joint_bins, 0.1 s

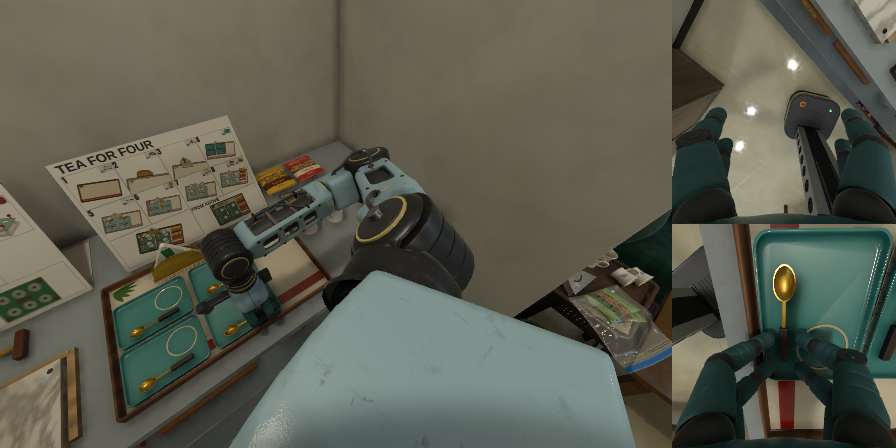R joints 43 63 -67 129 62 -86 93, 341 -209 837, 0 1 -100, 86 -51 0, 20, tips 18 -17 132, 19 19 132, -19 19 132, -19 -20 132. L joints 58 88 -44 130 -82 101 -35, 347 331 1031, 0 0 -100, 22 -98 0, 112, tips 19 66 131, 19 -66 131, -19 -66 131, -19 66 131. Torso joints 701. Base. Head -67 49. Camera 84 -71 1398, 26 -60 -75, -92 -40 0

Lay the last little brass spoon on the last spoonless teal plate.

127 143 133 131 136 133 119 146 128 122 128 128 135 128 128 134 128 128 126 129 128 128 128 128 128 128 128 255 128 128 128 128 128 128 128 128 128 128 128 128 128 128 128 128 128 128
